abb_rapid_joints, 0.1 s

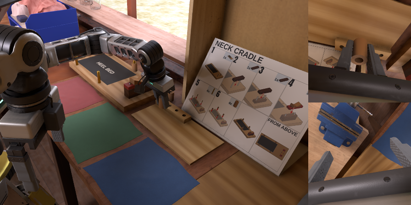R joints 140 46 -101 117 -48 98 -109, 302 -159 1156, 0 0 -100, 0 100 0, 110. L joints 85 54 -77 100 -107 99 -93, 494 301 980, 19 18 -96, -69 72 0, 25. Torso joints 391. Base. Camera 520 -501 1517, -6 83 -56, 100 8 1
T_ROB_R: MoveAbsJ [140.0,45.8,-100.6,117.0,-47.6,97.7,-109.2], vmax, fine, tool0;
T_ROB_R: g_MoveTo 110.0;
T_ROB_L: MoveAbsJ [85.0,54.1,-76.5,99.9,-106.9,99.0,-93.1], vmax, fine, tool0;
T_ROB_L: g_MoveTo 25.2;
Set_torso [391.4];
Set_base [0.0,0.0,0.0];

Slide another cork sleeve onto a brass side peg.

T_ROB_L: MoveAbsJ [85.5,57.0,-75.7,103.1,-105.5,100.4,-92.8], vmax, fine, tool0;
T_ROB_L: g_MoveTo 0.2;
